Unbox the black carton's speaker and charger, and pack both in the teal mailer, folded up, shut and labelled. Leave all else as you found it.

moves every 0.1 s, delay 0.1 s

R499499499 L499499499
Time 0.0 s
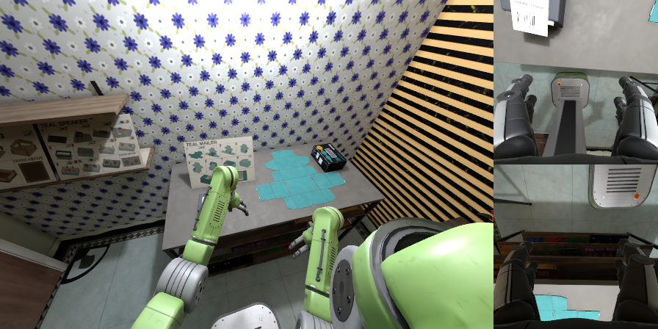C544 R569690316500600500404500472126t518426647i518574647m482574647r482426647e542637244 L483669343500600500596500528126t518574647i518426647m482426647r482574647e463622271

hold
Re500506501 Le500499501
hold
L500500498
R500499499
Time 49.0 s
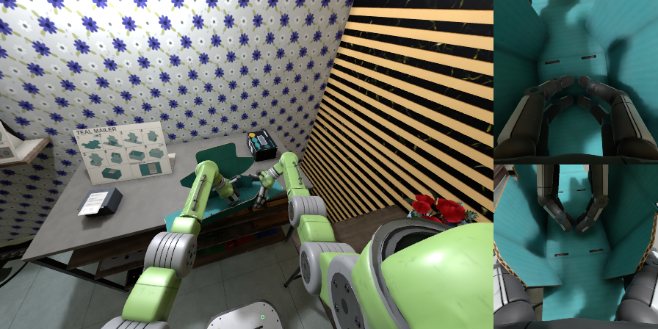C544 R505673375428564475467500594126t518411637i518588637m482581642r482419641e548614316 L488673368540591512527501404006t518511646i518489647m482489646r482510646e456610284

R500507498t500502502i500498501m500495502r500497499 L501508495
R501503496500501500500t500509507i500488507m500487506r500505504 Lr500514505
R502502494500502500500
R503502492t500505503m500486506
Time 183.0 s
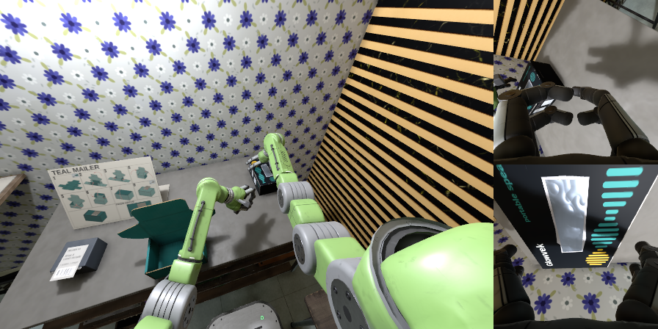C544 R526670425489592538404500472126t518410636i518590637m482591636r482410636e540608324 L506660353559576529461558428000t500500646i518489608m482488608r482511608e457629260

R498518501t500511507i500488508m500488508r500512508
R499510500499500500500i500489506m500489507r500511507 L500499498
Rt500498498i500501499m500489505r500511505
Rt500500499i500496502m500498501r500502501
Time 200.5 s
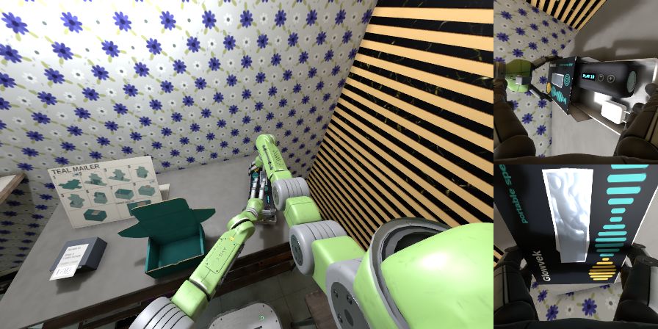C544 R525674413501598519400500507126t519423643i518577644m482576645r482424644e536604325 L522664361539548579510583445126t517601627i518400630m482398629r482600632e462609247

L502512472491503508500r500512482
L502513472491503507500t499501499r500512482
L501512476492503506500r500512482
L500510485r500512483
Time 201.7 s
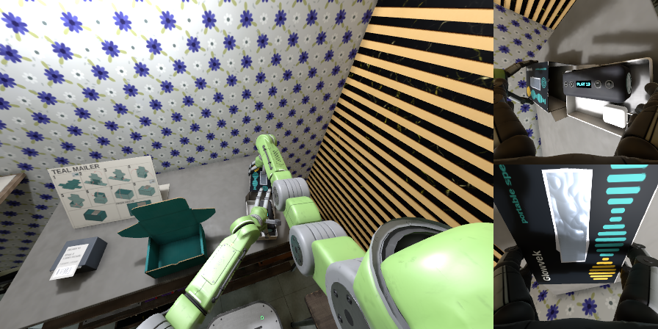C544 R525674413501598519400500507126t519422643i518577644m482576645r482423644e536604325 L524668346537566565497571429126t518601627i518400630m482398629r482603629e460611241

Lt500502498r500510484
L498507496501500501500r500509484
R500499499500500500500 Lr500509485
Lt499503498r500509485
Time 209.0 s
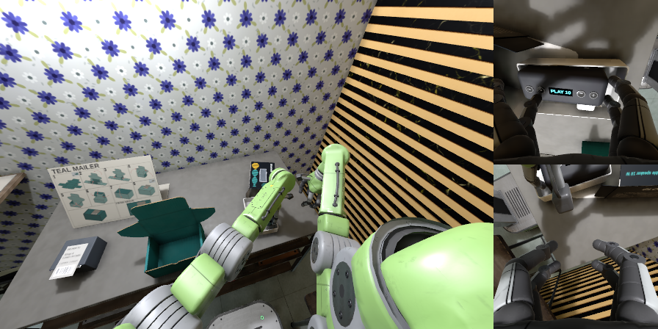C544 R568653355486599502507499600052t519466647i518534646m482534646r482466646e554606282 L526676352487599508515510402126t519558651i518397628m482436649r482555652e490604285

L493485493t500496501i500533516m500522501r500483499
L494470497t500495499i500528511m500519499r500485498
L494456501494504500500t500515494i500507503m500478495r500525495
L494463499497506500500t500517494r500531496
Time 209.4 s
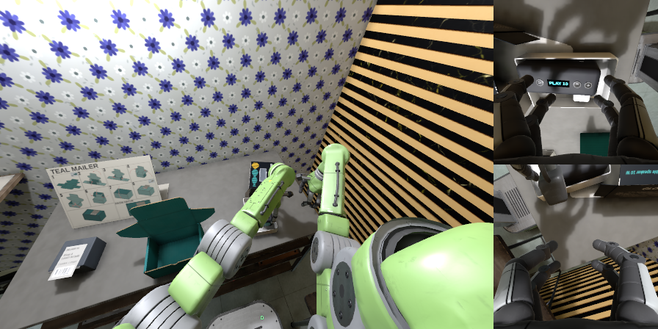C544 R568653354486599501507500600052t519466647i518534646m482534646r482466646e554606281 L524669349486599501514503401104t519551652i518431645m482461651r482537650e489599284

L496481497t500515496m500473496
L498495497t500506499
L499499499i500499500
Lr500501500
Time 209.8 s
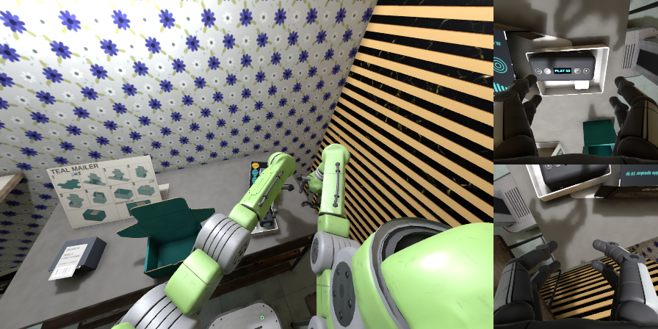C544 R568652354486599502507499600052t519466647i518534646m482534646r482466646e554606281 L523659349486599499509501400118t519567646i518433646m482434647r482566647e489594285

hold
L499500499502500500500i500499500m500499500r500501500
R499498498 L499500502506500499500t500506500i500493500m500493500r500506500
L499501505510500499500t500512496i500488496m500488496r500512496
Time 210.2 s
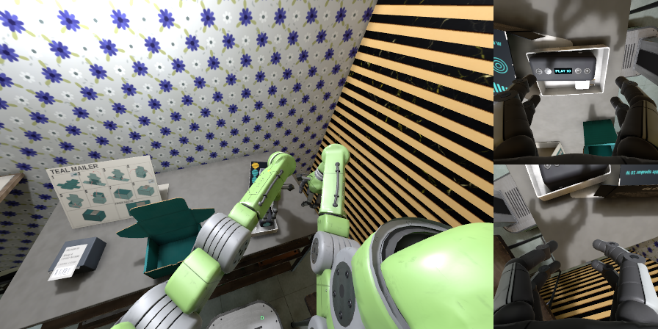C544 R568653354486599501507500600052t519466647i518534646m482534646r482466646e554606280 L523659349486599499509500400121t519569647i518432646m482432647r482568647e489594285

L499502507512500499500t500516493i500484493m500484493r500516493
L499503507512500499500t500517489i500483489m500483489r500518489
L499503507512499499500t500514490i500485490m500485490r500515490
L499504506512499499500
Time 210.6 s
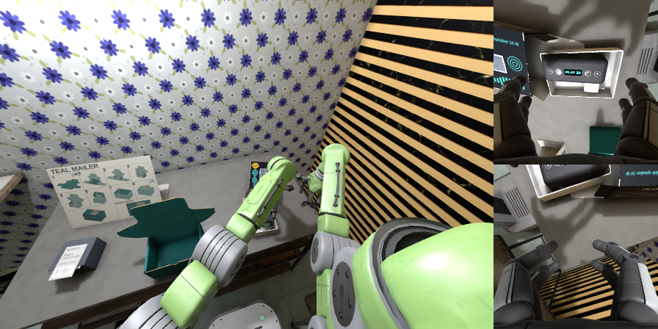C544 R568653354486599501507500600052t519466647i518534646m482534646r482466646e554606281 L523660353488598515509516402126t519585640i518416641m482417641r482584641e487601280

L498504504512500499500t500503497
L498505502512500499500
L499506500512500499500
L499508499510500499500
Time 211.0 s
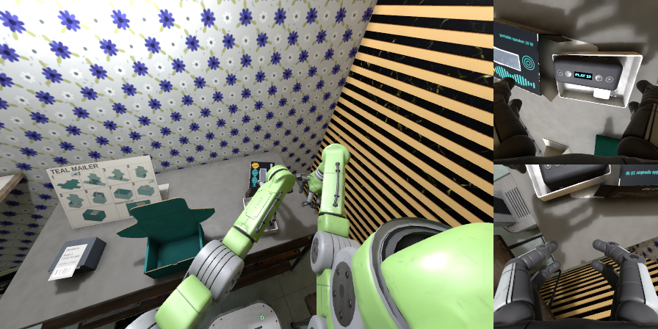C544 R568653354486599501507500600052t519466647i518534646m482534646r482466646e554606281 L522662356489594531511532406126t519593634i518407634m482407634r482593634e484609274

L499511498507500500500
L499513499
L499515499501500500500
L499515499
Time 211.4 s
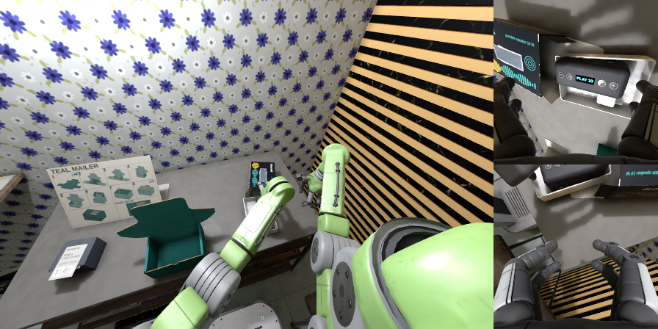C544 R568653354486599501507500600052t519466647i518534646m482534646r482466646e554606281 L522666357489591541511542410126t519593634i518407634m482407634r482593634e483615270

L499515499
L499515499
L500515499
L499514499
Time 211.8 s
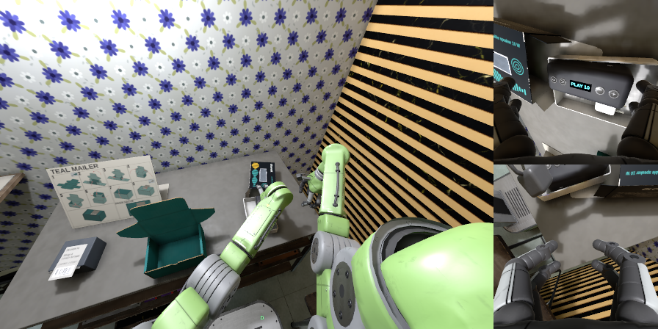C544 R568653354486599501507500600052t519466647i518534646m482534646r482466646e554606281 L522673357489591541511542410126t519593634i518407634m482407634r482593634e482617269

hold
L499502498
L500499494
L501499490
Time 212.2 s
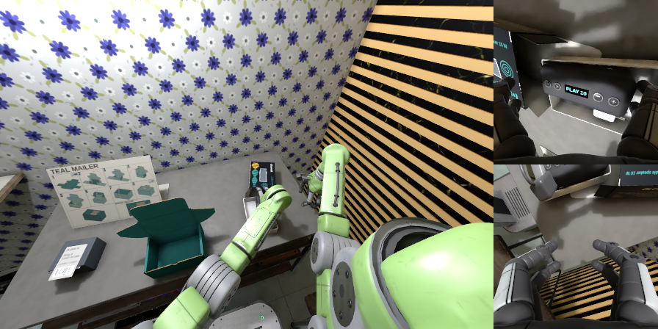C544 R568653354486599501507500600052t519466647i518534646m482534646r482466646e554606281 L522677357489591541511542410126t519593634i518407634m482407634r482593634e482618269

L501499489
L501499489
L501500489t500502499
L500500490
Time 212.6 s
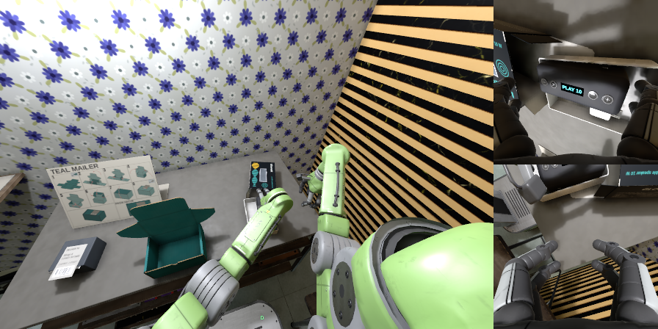C544 R568653354486599501507500600052t519466647i518534646m482534646r482466646e554606281 L523677353490591541511542410126t519591635i518407634m482407634r482593634e482619266

Lt499503498
L499496497
L499485499
L500477500498500500500t500503498
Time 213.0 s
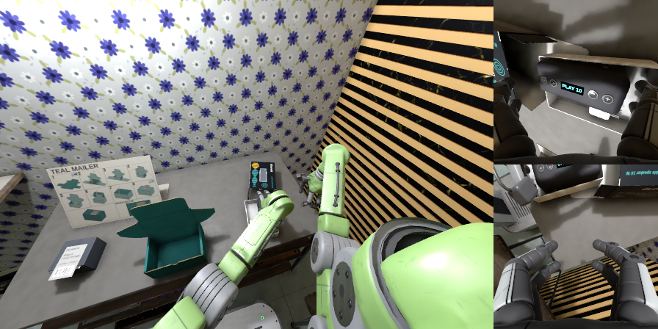C544 R568653354486599501507500600052t519466647i518534646m482534646r482466646e554606281 L523677351490591541511542410126t518592634i518407634m482407634r482593634e481620265

L500479502492499500500t500502499
L499486503486499501500t501500501
L499489503481499502500t500499501
L500491502479499502500
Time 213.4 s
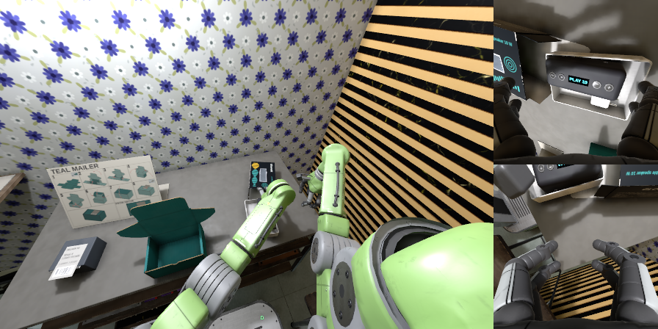C544 R568653354486599502507499600052t519466647i518534646m482534646r482466646e554606281 L523669352489594531511532406126t518595633i518407634m482407634r482593634e484613271

L500492503478499501500t500499500
L500493501481499501500e513463539
Re501502502 L499494500489500500500e508480523
L499496498496500500500
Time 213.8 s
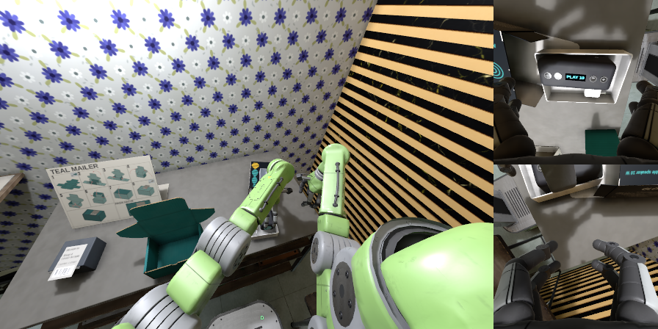C544 R568652354486599501507500600052t519466647i518534646m482534646r482466646e554606281 L523666352486599501512503401126t518593634i518407634m482407634r482593634e489596286

hold
hold
hold
hold
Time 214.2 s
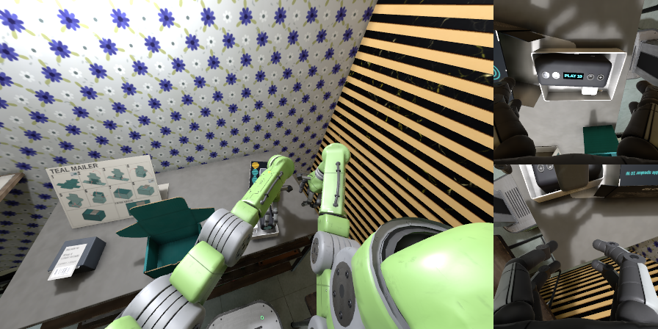C544 R568652354486599502507499600052t519466647i518534646m482534646r482466646e554606281 L523665352486599498512499401126t518593634i518407634m482407634r482593634e490594288

hold
L498499499
hold
hold
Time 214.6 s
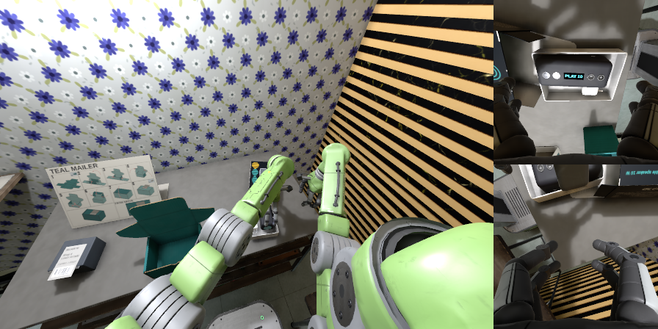C544 R568652354486599501507500600052t519466647i518534646m482534646r482466646e554606281 L523665352486599498512500401126t518593634i518407634m482407634r482593634e490594288

hold
Re501499501 L500508500500501500500e502506503
Re500498501 L501517502500503500500e503511504
L501522502501503500500
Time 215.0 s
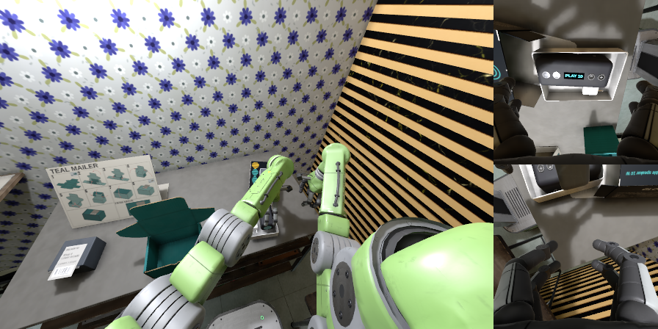C544 R568652354486599501507500600052t519466647i518534646m482534646r482466646e554606281 L523667352486599498512500401126t518593634i518407634m482407634r482593634e490596289

L501522501501503499500
L500522499
L499519499
L499512498
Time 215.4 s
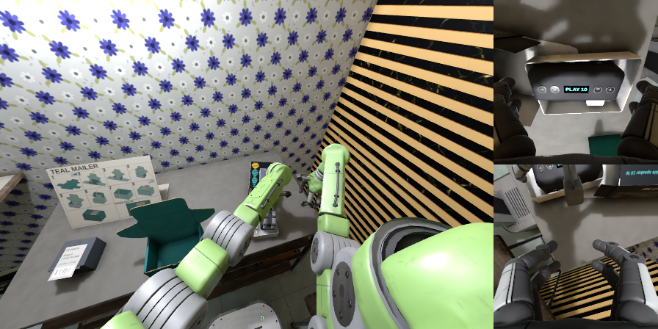C544 R568653354486599501507500600052t519466647i518534646m482534646r482466646e554606281 L524677353486599499508500400126t518593634i518407634m482407634r482593634e491599290

L499503499t500498502i500503502m500503501r500497502
Lt500492507i500509507m500508506r500491507
L499499499500500500500t500488509i500512509m500512509r500488509
L499499498t500487508i500512508m500511508r500487508
